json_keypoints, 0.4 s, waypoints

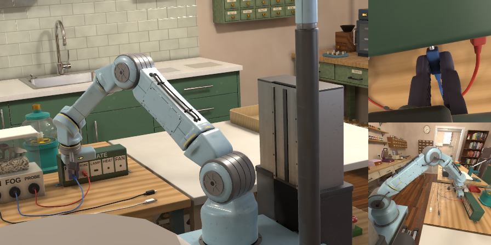R 329 -570 52, 0 -23 -97, -100 0 1, 11. Camera 774 1333 653, -40 -89 -23, -90 42 -6
{"arm": {"points": [329.7, -543.1, 168.5, 344.5, -570.3, 51.5, 313.9, -570.4, 51.7]}}

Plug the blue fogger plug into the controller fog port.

{"arm": {"points": [329.3, -547.8, 164.7, 338.9, -575.4, 47.8, 318.9, -575.4, 47.9]}}
